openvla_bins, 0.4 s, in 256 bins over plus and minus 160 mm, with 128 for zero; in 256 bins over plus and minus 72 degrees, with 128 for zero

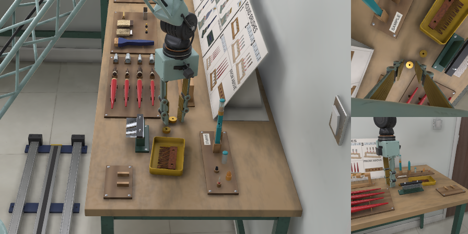R -7 -6 1948, -5 82 57, -92 18 -34, 42. Base. Camera 1136, 5 -82 -57

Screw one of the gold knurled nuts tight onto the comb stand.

128 128 128 128 128 128 22 128 128 128
